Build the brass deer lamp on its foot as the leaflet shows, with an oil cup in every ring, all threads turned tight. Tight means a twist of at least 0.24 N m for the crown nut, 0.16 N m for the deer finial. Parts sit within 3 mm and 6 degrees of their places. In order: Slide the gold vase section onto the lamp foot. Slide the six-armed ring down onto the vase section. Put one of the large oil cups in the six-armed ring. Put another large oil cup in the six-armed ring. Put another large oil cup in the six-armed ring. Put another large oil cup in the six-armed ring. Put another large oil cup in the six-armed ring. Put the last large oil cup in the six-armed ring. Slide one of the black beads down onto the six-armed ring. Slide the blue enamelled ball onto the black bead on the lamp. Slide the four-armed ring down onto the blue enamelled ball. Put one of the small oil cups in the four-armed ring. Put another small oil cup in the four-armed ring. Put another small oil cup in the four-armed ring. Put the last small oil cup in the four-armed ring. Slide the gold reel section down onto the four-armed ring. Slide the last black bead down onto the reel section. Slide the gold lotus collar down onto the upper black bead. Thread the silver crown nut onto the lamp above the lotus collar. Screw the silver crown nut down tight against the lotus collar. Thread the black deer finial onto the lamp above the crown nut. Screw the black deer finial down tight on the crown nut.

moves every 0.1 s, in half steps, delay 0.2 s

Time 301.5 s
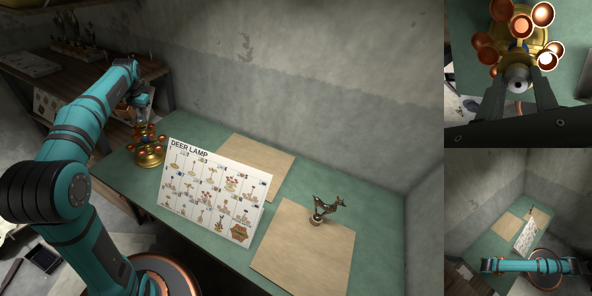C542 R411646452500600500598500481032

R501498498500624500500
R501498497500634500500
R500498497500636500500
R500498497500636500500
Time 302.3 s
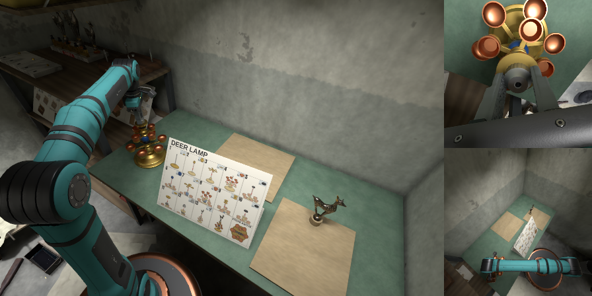C542 R411646452500600500491500400032

R499498498500636500500
R501498497500636500500
R500498497500636500500
R501498498502636501500
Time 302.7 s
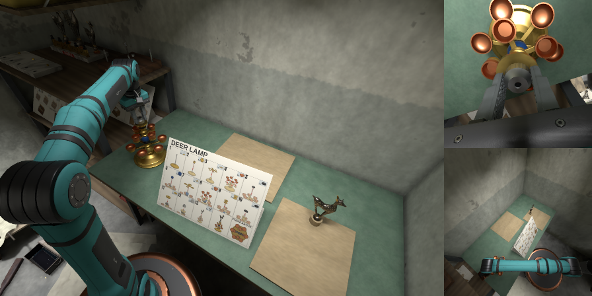C542 R411646452500600500420500440032

R501498498500636500500
R500498498500636500500
R500498498500636500500
R500498498502638500500
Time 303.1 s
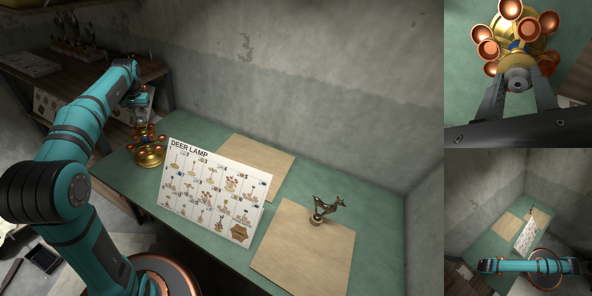C542 R411647452500600500402500518032

R499498498502638499500
R502498499500636500500
R501498499500636500500
R501498498500636500500
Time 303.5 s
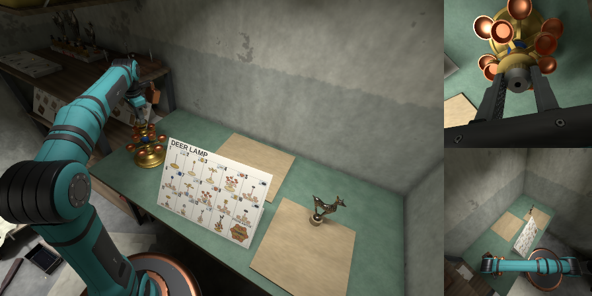C542 R411647452500600500447500585032

R501498498500636500500
R500498498500636500500
R500498498500636500500
R501498498500636500500
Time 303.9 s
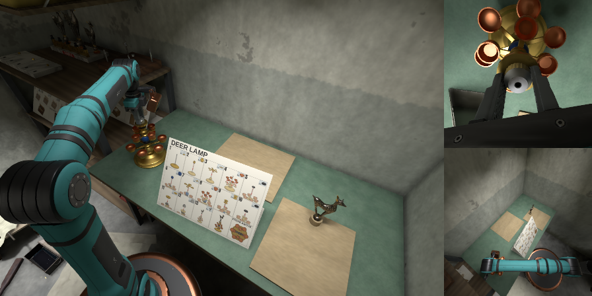C542 R411647452500600500527500596032

R501498497500636500500
R500498497500628500500
R501498498500590500500
R501498498500546500500
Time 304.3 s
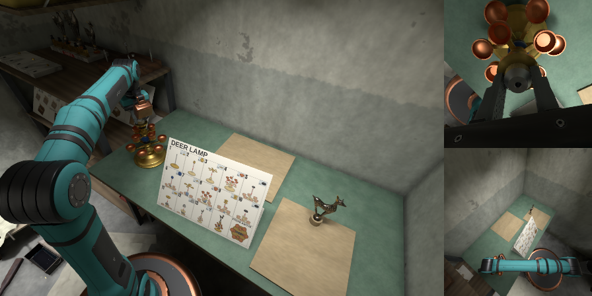C542 R411647452500600500589500546032

hold
hold
hold
R501498498500500500510
